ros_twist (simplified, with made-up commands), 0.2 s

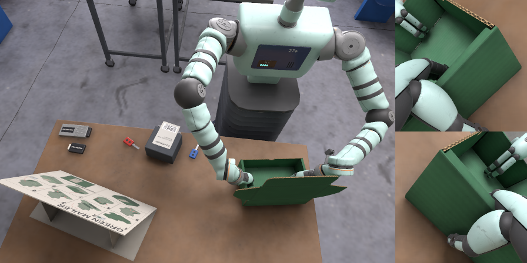R 476 -108 17, 1 -6 -100, -7 100 -6, 5, tips 12 33 103, 17 50 103, 3 51 104. L 460 129 21, -1 16 -99, -7 98 16, 66, tips 13 0 105, 17 -79 105, 3 -79 105. Base. Camera 849 -314 1023, -52 2 -86, -3 100 4

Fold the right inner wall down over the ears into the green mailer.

right_twist: {linear: {x: 0.000, y: 0.000, z: 0.000}, angular: {x: 0.00, y: 0.00, z: 0.00}}
right_gripper: {position: 0.000}
right_thumb: {thumb_x: 0.000, thumb_y: 0.000, thumb_z: 0.000}
right_index: {index_x: 0.000, index_y: 0.000, index_z: 0.000}
right_middle: {middle_x: 0.000, middle_y: 0.000, middle_z: 0.000}
left_twist: {linear: {x: 0.000, y: 0.000, z: 0.000}, angular: {x: 0.00, y: 0.00, z: 0.00}}
left_gripper: {position: 0.065}
left_thumb: {thumb_x: 0.000, thumb_y: 0.000, thumb_z: 0.000}
left_index: {index_x: 0.000, index_y: 0.000, index_z: 0.000}
left_middle: {middle_x: 0.000, middle_y: 0.000, middle_z: 0.000}
cmd_vel: {linear: {x: 0.000, y: 0.000}, angular: {z: 0.00}}
